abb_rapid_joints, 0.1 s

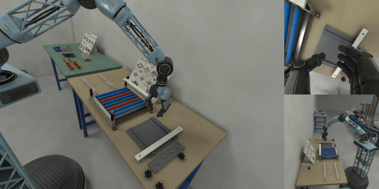R joints 38 53 -24 84 26 49 18, 525 -616 1009, 0 0 -100, 3 -100 0, 36, tips 0 -31 175, 30 29 178, 0 29 178, -30 29 178. Torso joints 650. Base. Camera -107 -816 1519, 76 37 -53, 49 -87 10
MoveAbsJ [37.7,53.0,-24.3,83.7,25.8,49.1,18.1], vmax, fine, tool0;
g_MoveTo 36.4;
Set_thumb [0.0,-30.7,175.3];
Set_index [30.3,28.6,178.0];
Set_middle [0.0,29.0,178.0];
Set_ring [-30.3,29.4,178.5];
Set_torso [650.5];
Set_base [0.0,0.0,0.0];

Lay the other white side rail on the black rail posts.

MoveAbsJ [40.6,56.5,-27.4,80.3,29.8,50.7,23.9], vmax, fine, tool0;
g_MoveTo 36.3;
Set_thumb [0.0,-31.3,175.3];
Set_index [30.3,28.8,177.9];
Set_middle [0.0,29.7,177.9];
Set_ring [-30.3,30.3,178.4];
